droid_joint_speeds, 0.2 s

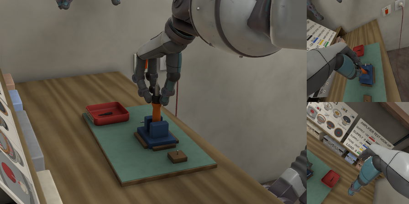R joints 55 136 -24 132 107 -31 29, 535 -450 315, 0 0 -100, 100 0 0, 119, tips 21 -14 152, 30 130 154, 6 130 155. L joints 128 21 -96 126 66 -54 40, 485 -202 125, 0 1 -100, -27 96 1, 13, tips 22 -41 153, 34 -72 155, 9 -77 154. Torso joints 291. Camera 963 510 451, -51 -78 -37, -84 54 2

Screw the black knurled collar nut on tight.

[-0.02, 0.00, 0.01, 0.00, 0.00, 0.00, 0.01, 0.00, 0.000, 0.000, 0.000, 0.000, 0.000, 0.000, 0.000, 0.000, 0.000, 0.04, 0.03, -0.04, -0.32, 1.18, 0.43, -2.00, 1.00, 0.000, -0.007, -0.003, 0.000, 0.000, 0.000, -0.005, 0.004, -0.001, 0.000]
